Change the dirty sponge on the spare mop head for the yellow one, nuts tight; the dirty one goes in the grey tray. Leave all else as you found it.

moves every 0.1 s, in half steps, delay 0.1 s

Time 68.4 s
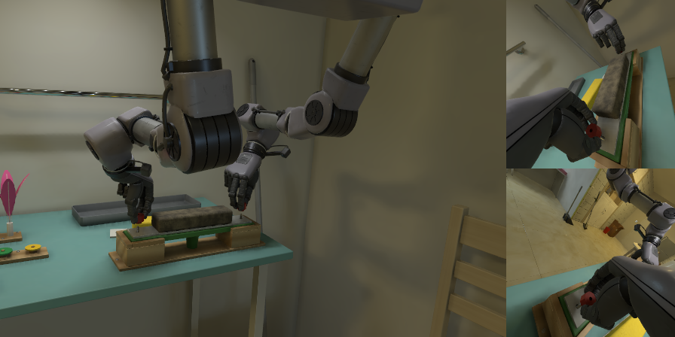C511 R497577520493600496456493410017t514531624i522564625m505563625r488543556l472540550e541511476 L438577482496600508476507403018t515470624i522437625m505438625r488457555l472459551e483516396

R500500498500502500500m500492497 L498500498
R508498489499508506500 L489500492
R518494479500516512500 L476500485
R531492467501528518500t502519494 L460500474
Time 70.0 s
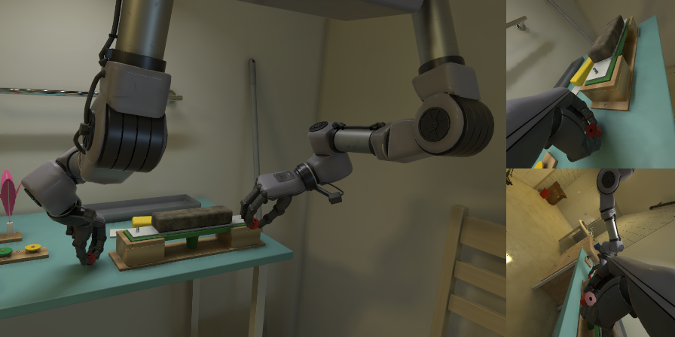C511 R505573473454587515419465454018t515531624i522564625m505563625r488543556l472540550e579508415 L415598467496600508478507403017t515469624i522436625m505438625r488457555l472459551e458517388

R499500494 Lt503483495i499511497m500506498
L500500500
hold
Lt502487496i499508497m500505498
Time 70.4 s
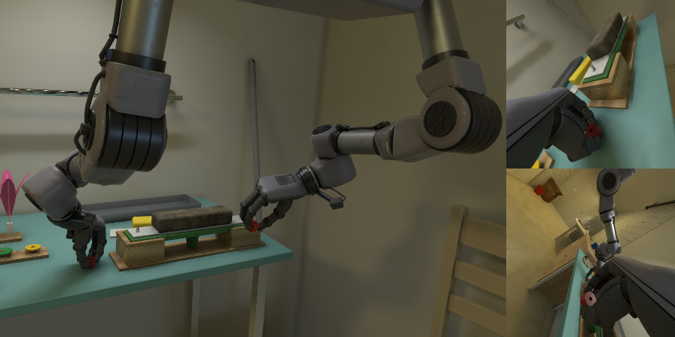C511 R505573471453587516418463456018t515531624i522564625m505563625r488543556l472540550e579506411 L415600468496600508478507403018t515470624i522436625m505438625r488457555l472459551e458517389

Lt500495499i500503499m500502499
Lt500501500i500499500m500499500
hold
Li500499500m500499500
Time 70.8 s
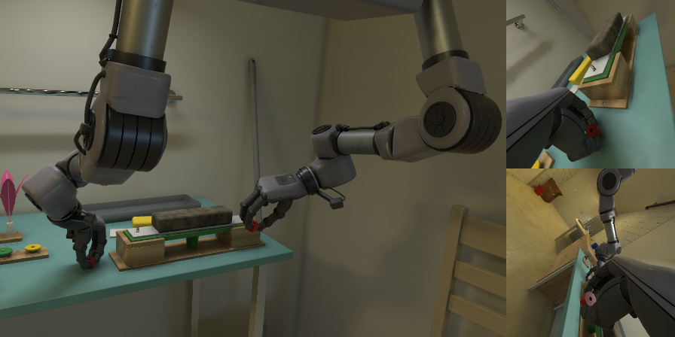C511 R505573471453587516418463456018t515531624i522564625m505563625r488543556l472540550e579506412 L415600468496600508478507403020t515471624i522435625m505437625r488457555l472459551e458517389

Lt500501500i500499500m500499500
Lt500503500i500497500m500497500
Lt500507500i501493500m500492500r500501503l500501502
Lt500508500i501492500m500491500r500503506l500501504
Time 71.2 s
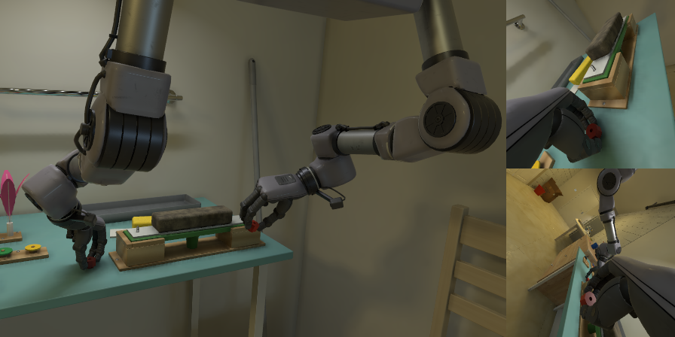C511 R505573471453587516418463456018t515531624i522564625m505563625r488543556l472540550e579506412 L415600468496600508478507403023t515473624i522433626m505435625r488457555l472459551e458517389

Lr500503507l500501504
Lr500501506l500501505
Lr500500505l500501504
L500496500l500501503
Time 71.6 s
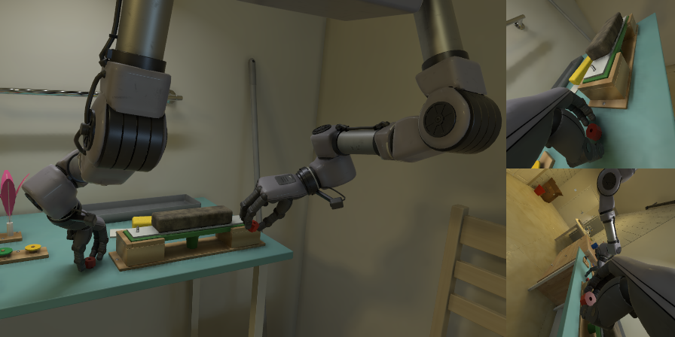C511 R505573471453587516418463456018t515531624i522564625m505563625r488543556l472540550e579506412 L415600468496600508478507403039t515480624i523426626m505426625r489460563l473461555e458517389

L500480500l500501502
L500460500
L505436497500498498500l500501501
L509420494501496496500
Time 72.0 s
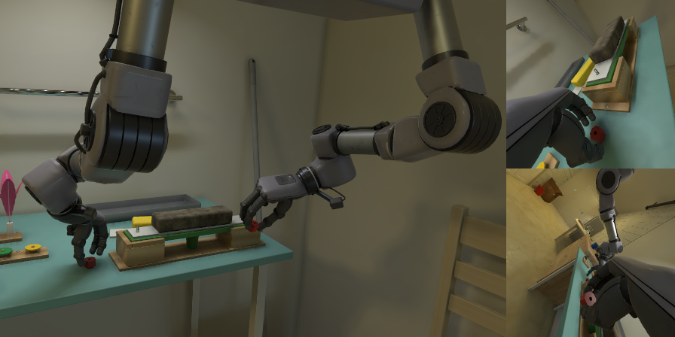C511 R505573471453587516418463456018t515531624i522564625m505563625r488543556l472540550e579506412 L415595468496600508478507403040t515480624i523425626m505426625r489460566l473462559e459517387

L525422484504490491500
L543432478505484483500
L559448470506478479500
L563468467508476477500
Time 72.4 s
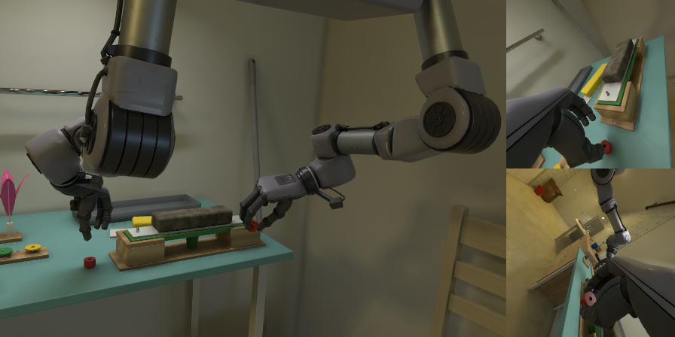C511 R505573471453587516418463456018t515531624i522564625m505563625r488543556l472540550e579506412 L420579465502599510485510402040t515481624i523425626m505426625r489460566l473463559e463516376

L568480466509474475500
L566486466509474475500
L568488464509474475500
L568490464509474475500
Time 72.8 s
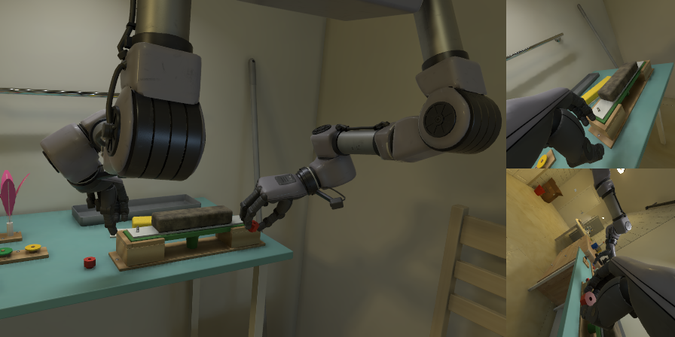C511 R505574471453587516418463456018t515531624i522564625m505563625r488543556l472540550e579506412 L434573458516597518506517402040t515481624i523425626m505426625r489460566l473463559e475513364

L568490464508474477500
L566490466508474477500
L568488464509474475500
L564490465508476477500
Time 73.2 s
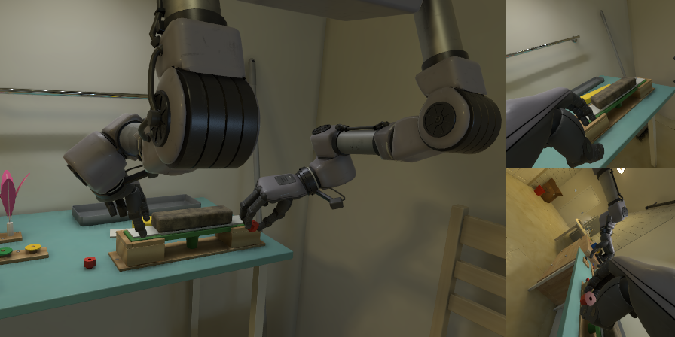C511 R505573471453587516418463456018t515531624i522564625m505563625r488543556l472540550e579506412 L450570451528592528529520406040t515481624i523425626m505426625r489460566l473463559e489506354

L552492473508480481500
L538494481505484487500
L520496490503492493500
hold
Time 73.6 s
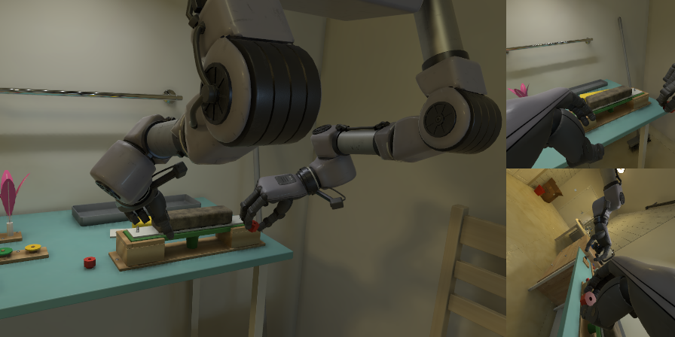C511 R505574471453587516418463456018t515531624i522564625m505563625r488543556l472540550e579506412 L461568445535586538546519413040t515481624i523425626m505426625r489460566l473463559e502499349

hold
hold
hold
Lt500504501i500496501m500498500r500500501
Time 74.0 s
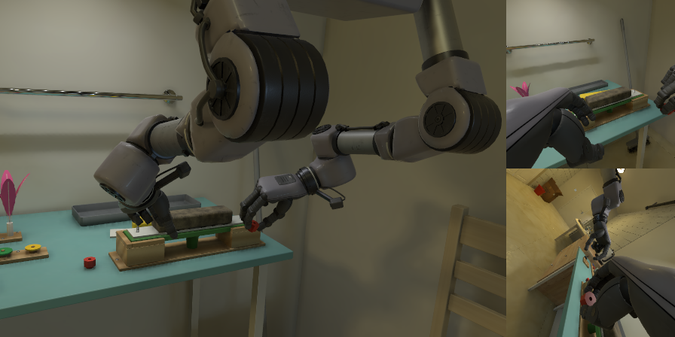C511 R505573471453587516418463456018t515531624i522564625m505563625r488543556l472540550e579506412 L462568445536585539547519414040t515481624i523425626m505426625r489460566l473463559e502498348

Lt500513502i501485502m500490501r500502514l500502506
Lt500523500i502476500m500479501r500493538l500499527
Lt500526498i502476498m500473500r497456553l496475546
Lt500519497i502484497m500478499r495439540l489443539
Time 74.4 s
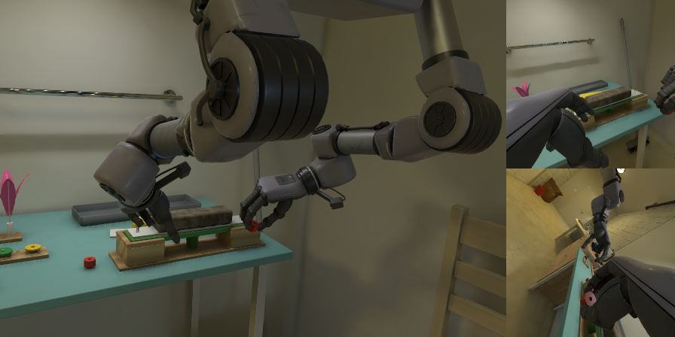C511 R505573471453587516418463456018t515531624i522564625m505563625r488543556l472540550e579506412 L462568445536585539547519414075t515498626i525406627m505411627r489459594l474465578e502498348

Lr496449516l488441516
Lr498475500
Lr499487498l497485494
Ll498493497
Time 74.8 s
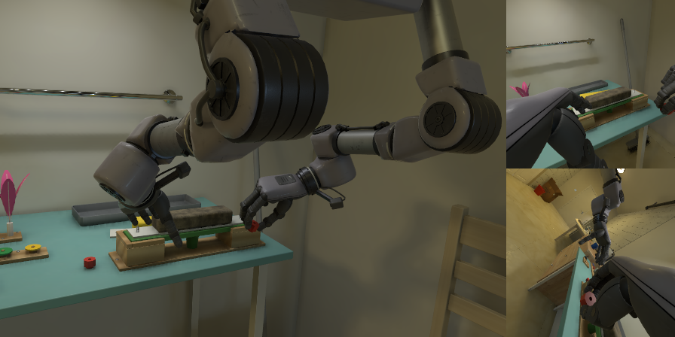C511 R505573471453587516418463456018t515531624i522564625m505563625r488543556l472540550e579506412 L462568445536585539547519414096t515512623i526395624m505394626r484400622l461403606e502498348

B506496500
B516488500
Rt502517495 B527480499
L500500508500500500500 B536473499
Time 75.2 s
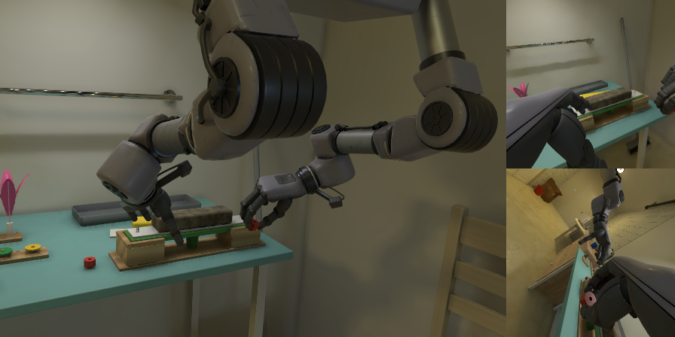C511 R506574476453587516418463456018t515531624i522564625m505563625r488543556l472540550e579506415 L463568449536585539547519414096t515512623i526395624m505394626r484394622l460398603e502498352

B543469499
B548465499
B550463499
L502498502 B548464499
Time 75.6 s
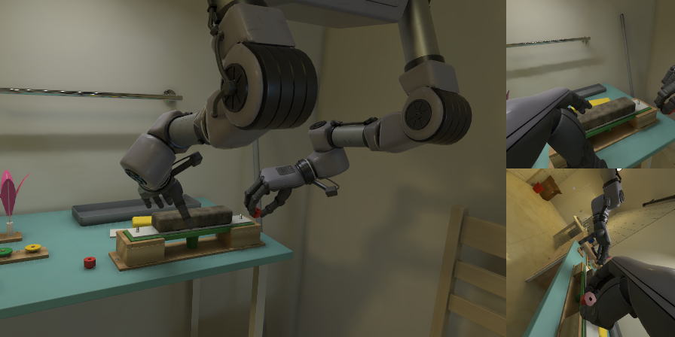C511 R507573500453587516418463456018t515530624i522564625m505563625r488543556l472540550e581506437 L464568474536585539547519414096t515512623i526395624m505394626r484394622l460398603e504498374

B545466499
B539472499
B531478499
B520485500
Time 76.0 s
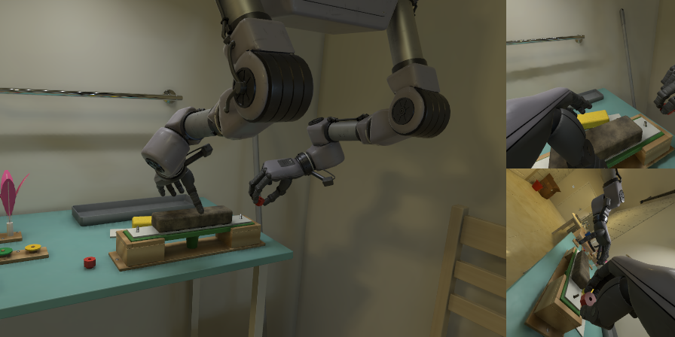C511 R510573524453587516418463457018t515530624i522564625m505563625r488543556l472540550e583506461 L467568497536585538546519414096t515512623i526395624m505394626r484394622l460398603e506498398

B509493500
hold
hold
hold
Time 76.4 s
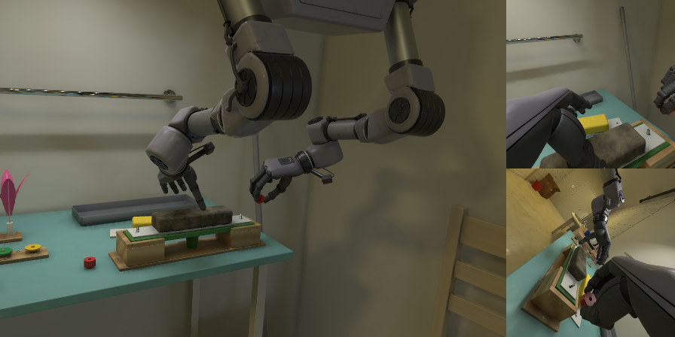C511 R510574527453587516418463457018t515530624i522564625m505563625r488543556l472540550e583506468 L467568501536585538546519413096t515512623i526395624m505394626r484394622l460398603e506498405

hold
hold
R500500500
hold
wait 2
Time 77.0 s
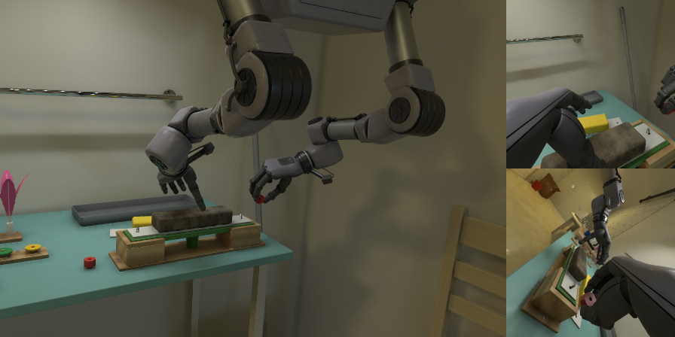C511 R510573528453587516418463457018t515530624i522564625m505563625r488543556l472540550e583506468 L467568501536585538546519414096t515512623i526395624m505394626r484394622l460398603e506498405

L500516500t500494502i500501501m500501500r500501500
L500532498t500490502i500504501m500505500r500505500l501503502
L498542498500498500500t500491501i500505501
L498546498i499507501m500505500r500505500
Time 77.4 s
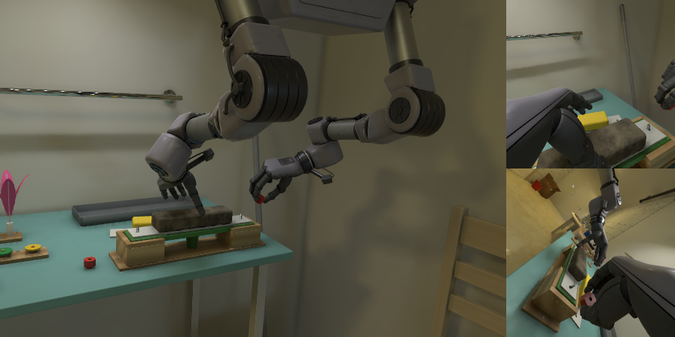C511 R510573528453587516418463457018t515530624i522564625m505563625r488543556l472540550e583506468 L467572501536585538547519414093t515505625i526397625m505397625r484397622l461400604e505499405

L500540500t500497500m500505500r500505500l501503501
L500530502t500496500i500504500m500505500r500505500l501503501
L500516500t500495500i500503500m500505500r500505500l500501501
Li500503500m500505500r500505500
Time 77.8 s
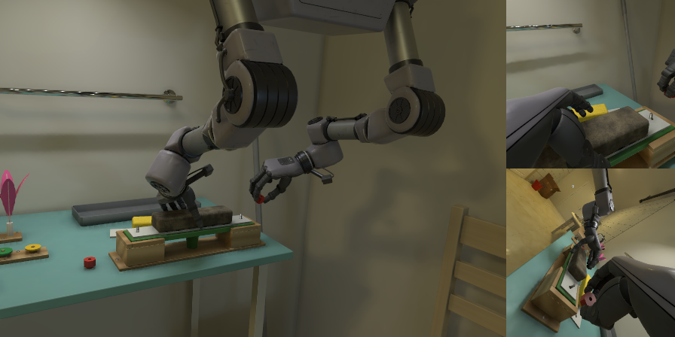C511 R510573528453587516418463457018t515530624i522564625m505563625r488543556l472540550e583506468 L467580501536585539547519414081t515499625i525404626m505403625r485403621l462404606e502501407

Lt500496500i500503500m500505500r500505500l501503502
Lt500495500i500503500m500505500r500505500l500501500
Li500503500m500505500r500505500l500501501
Lt500496500i500503500m500505500r500505500l500501500
